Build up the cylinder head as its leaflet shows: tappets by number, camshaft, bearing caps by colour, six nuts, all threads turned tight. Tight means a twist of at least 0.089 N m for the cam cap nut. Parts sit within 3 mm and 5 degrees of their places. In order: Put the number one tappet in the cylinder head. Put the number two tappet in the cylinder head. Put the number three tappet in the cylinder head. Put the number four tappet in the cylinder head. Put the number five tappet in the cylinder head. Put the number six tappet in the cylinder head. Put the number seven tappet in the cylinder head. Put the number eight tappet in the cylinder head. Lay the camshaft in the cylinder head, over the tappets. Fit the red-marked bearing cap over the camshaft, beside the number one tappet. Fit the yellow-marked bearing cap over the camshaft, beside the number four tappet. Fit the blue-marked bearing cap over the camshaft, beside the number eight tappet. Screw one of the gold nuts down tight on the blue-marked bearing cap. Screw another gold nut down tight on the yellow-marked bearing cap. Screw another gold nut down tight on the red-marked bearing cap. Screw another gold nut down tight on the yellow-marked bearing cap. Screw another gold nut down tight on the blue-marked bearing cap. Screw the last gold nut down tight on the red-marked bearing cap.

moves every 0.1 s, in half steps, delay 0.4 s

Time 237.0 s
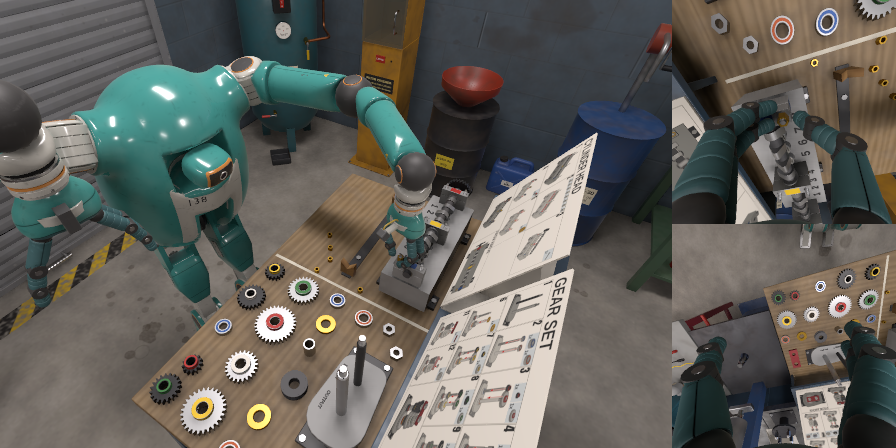C545 R415605333501600500569500573126t500425646i512574647m488574647e346573344 L538664390500600500436500577018t500519645i512484646m488483646e512602460

hold
hold
hold
hold
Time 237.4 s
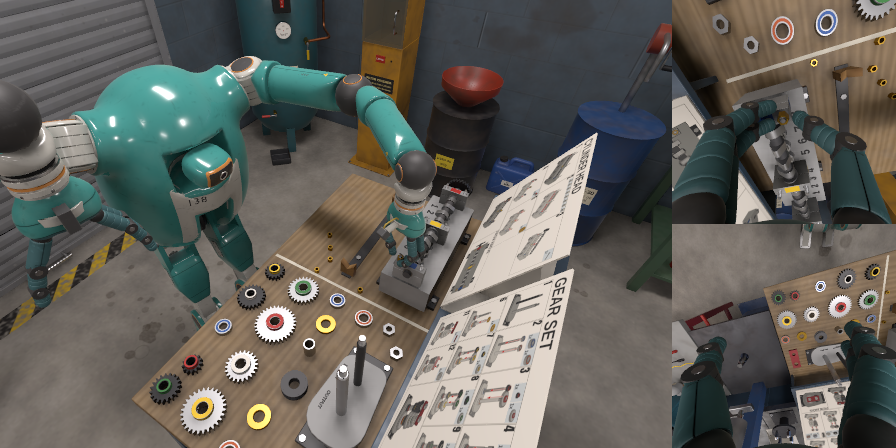C545 R415605333501600500569500573126t500425646i512574647m488574647e346573344 L538663390500600500436500577017t500518645i512484646m488483646e512601460

hold
L500502500
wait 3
L496478503500490500500t500508500i500491500m500492500
L492458507500476500500
L482462516500446500500e507466523
L470484521502414501500e510472531
